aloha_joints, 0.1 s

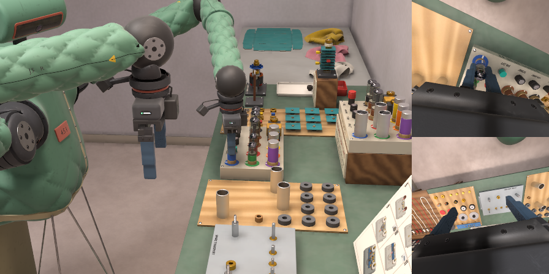R joints 15 118 5 116 124 -96 25, 508 -539 347, 0 0 -100, 0 100 0, 110. L joints 113 33 -108 120 -76 76 -92, 624 30 81, 0 0 -100, -10 99 0, 22. Torso joints 488. Base. Camera 676 -1408 793, -8 90 -42, 100 7 -3
[1.970, 0.579, -1.893, 2.089, -1.331, 1.328, -1.611, 0.20, 0.267, 2.059, 0.085, 2.025, 2.158, -1.670, 0.440, 1.00, 0.488, 0.000, 0.000, 0.000]

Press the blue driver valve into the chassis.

[1.972, 0.578, -1.891, 2.087, -1.326, 1.331, -1.612, 0.40, 0.268, 2.058, 0.084, 2.026, 2.157, -1.670, 0.440, 1.00, 0.488, 0.000, 0.000, 0.000]
